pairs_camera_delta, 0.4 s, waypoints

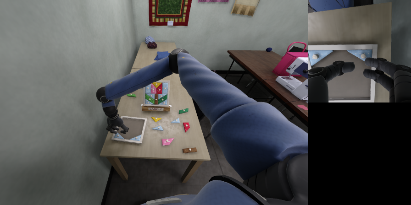R -262 222 863, 0 72 69, -98 -14 15, 21, tips 0 -23 159, 15 21 160, -15 20 160. Base. Head -17 43. Camera 811, 0 -72 -69

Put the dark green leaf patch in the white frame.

position x=+144 y=-43 z=+27 rotation rx=-0.5 ry=-0.8 rz=-0.7 grip=-1 thumb thumb_x=+0 thumb_y=+1 thumb_z=+0 index index_x=+0 index_y=-1 index_z=+0 middle middle_x=+0 middle_y=+0 middle_z=+0 | base forward=+0 left=+0 turn_left=+0.0
